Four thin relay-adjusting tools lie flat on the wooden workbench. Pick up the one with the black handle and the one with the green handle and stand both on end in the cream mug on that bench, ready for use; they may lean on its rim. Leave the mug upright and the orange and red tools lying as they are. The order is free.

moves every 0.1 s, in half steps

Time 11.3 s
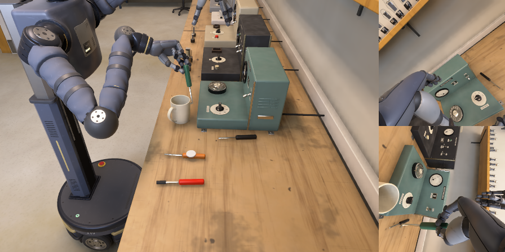C537 R496602471567556452562493578003t513536623i522548621m510561626r490543556l478542551e439611406 L520567492500600500400500507096t515512623i521394624m504394625r487393622l472396602e464535568

R499510532490488499500t501523491i500501500m495479489
R499510516494492501500
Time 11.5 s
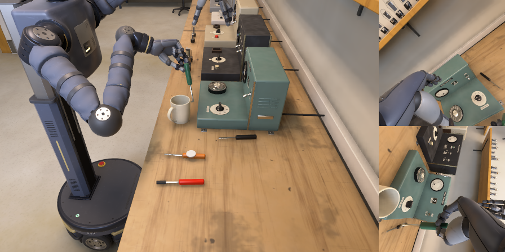C537 R496603475570553452558497581004t513536623i522548621m511561626r490543556l478542551e441612408 L520567492500600500400500507096t515512623i521394624m504394625r487393622l472396602e464535568

hold
hold
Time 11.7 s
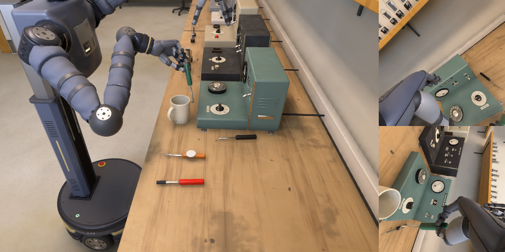C537 R496603476570553453557498582004t513536624i522548621m511561626r490543556l478542551e441612408 L520567492500600500400500507096t515512623i521394624m504394625r487393622l472396602e464535568

R498498500t503524490i500501501
R500492500507500507500
